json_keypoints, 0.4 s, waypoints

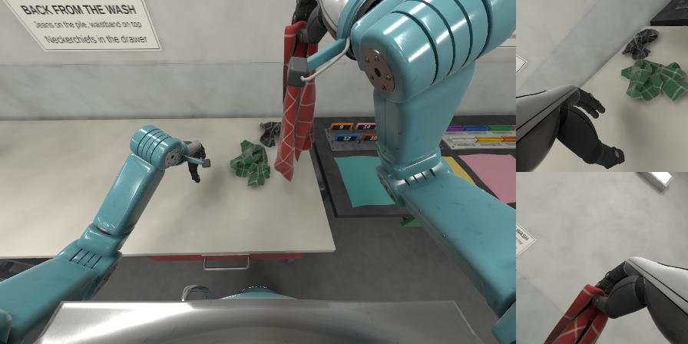R 493 -78 1341, 75 13 -65, 64 10 76, 0, tips 17 45 122, 23 57 125, 5 53 123. L 479 186 993, 0 0 -100, -100 -4 0, 69, tips 15 -5 124, 21 -89 125, 4 -90 125. Base. Head 0 52. Camera 118 -1 1435, 62 0 -79, 0 -100 0
{"right": {"points": [403.3, -93.2, 1419.1, 487.0, -78.6, 1333.8, 499.8, -76.6, 1349.1], "thumb": [16.8, 44.5, 122.3], "index": [23.0, 56.9, 125.2], "middle": [4.6, 53.0, 122.9]}, "left": {"points": [478.1, 185.9, 1113.0, 434.1, 184.1, 992.8, 523.3, 187.7, 993.2], "thumb": [15.0, -4.8, 124.2], "index": [21.5, -88.6, 125.4], "middle": [3.7, -89.6, 125.0]}, "base": [0.0, 0.0, 0.000], "head": [0.000, 0.908]}

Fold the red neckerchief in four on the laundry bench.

{"right": {"points": [403.8, -92.6, 1419.0, 487.6, -78.1, 1333.7, 500.3, -76.0, 1348.9], "thumb": [18.7, 67.2, 110.4], "index": [19.9, 38.1, 117.0], "middle": [4.9, 49.7, 121.4]}, "left": {"points": [478.6, 186.5, 1112.5, 434.5, 184.5, 992.3, 523.8, 188.2, 992.7], "thumb": [15.0, -4.5, 124.2], "index": [21.4, -88.8, 125.4], "middle": [3.7, -89.8, 125.0]}, "base": [-5.7, 82.2, -0.003]}
